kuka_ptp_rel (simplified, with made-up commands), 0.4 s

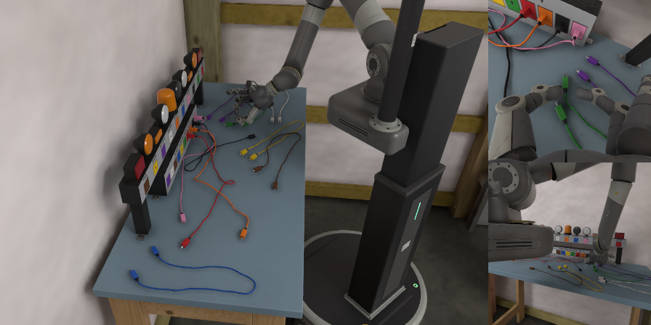R joints 19 55 25 125 -37 -38 72, 579 208 894, 46 62 -64, 87 -47 16, 21, tips 0 -23 158, 30 124 157, 0 21 160, -30 125 157. Torso joints 861. Base. Camera -620 1119 1778, 63 -50 -60, -62 -78 0

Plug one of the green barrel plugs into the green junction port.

PTP_REL {A1 0.09, A2 0.02, A3 -0.03, A4 0.02, A5 -0.12, A6 -0.03, A7 0.04}
GRIP(21.0)
